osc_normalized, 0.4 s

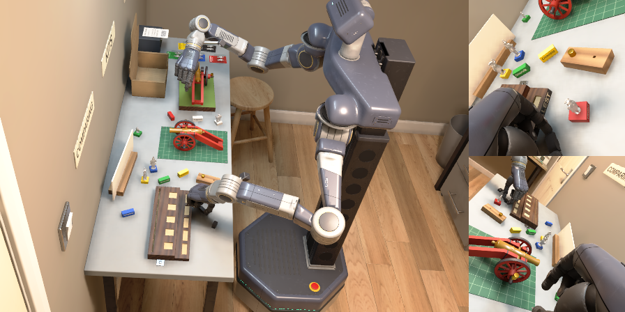R 532 -209 981, 6 23 -97, 24 94 24, 11, tips 15 28 124, 15 66 125, 6 43 74, -10 40 66, -21 39 59. L 455 269 838, 0 0 -100, -68 73 0, 12, tips 15 -27 124, 15 -66 126, 6 -43 75, -10 -40 66, -21 -40 60. Base. Camera 523 1370 2138, -10 -72 -69, -99 2 12

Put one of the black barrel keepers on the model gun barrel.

[0.000, 0.000, 0.000, 0.000, 0.000, 0.000, 0.77, 0.000, 0.000, 0.000, 0.000, 0.000, 0.000, 0.000, 0.000, 0.000, 0.000, 0.000, 0.000, 0.000, 0.000, 0.000, 0.000, 0.000, 0.000, 0.000, 0.000, 0.000, 1.00, 0.000, -0.054, -0.017, 0.007, 0.042, -0.018, 0.000, 0.000, -0.020, 0.000, 0.000, -0.019, 0.002, 0.000, -0.017, 0.000, 0.000, 0.000]
